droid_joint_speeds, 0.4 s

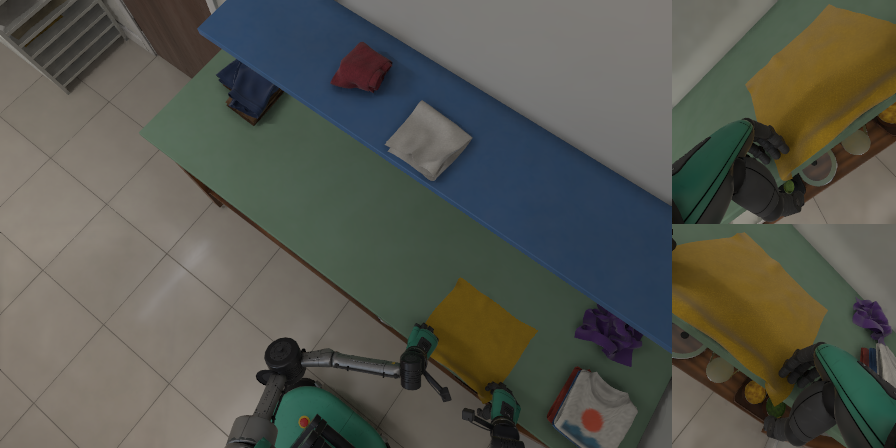R joints 43 39 -27 111 35 -90 31, 548 -205 19, -12 -1 -99, 99 5 -12, 51, tips 15 14 124, 21 80 125, 4 80 125, -13 80 122, -28 82 109. L joints 63 22 -55 101 30 -92 52, 553 26 19, -12 0 -99, -99 6 12, 51, tips 15 -14 125, 21 -79 125, 4 -80 125, -13 -80 121, -28 -82 110. Torso joints 167. Base. Camera 439 242 1219, 21 17 -96, 61 -80 0

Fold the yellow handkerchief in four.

[-0.04, 0.02, 0.01, 0.06, 0.00, -0.01, 0.02, 0.48, 0.000, 0.000, 0.000, -0.002, 0.001, -0.001, 0.000, 0.000, 0.000, 0.000, 0.000, 0.000, 0.000, 0.000, 0.000, -0.03, 0.03, 0.00, 0.09, -0.01, -0.04, 0.03, 0.48, 0.000, 0.000, 0.000, 0.000, 0.000, 0.000, 0.000, 0.000, 0.000, 0.000, 0.000, 0.000, 0.000, 0.000, 0.000, 0.000, 0.000, 0.000, 0.000]
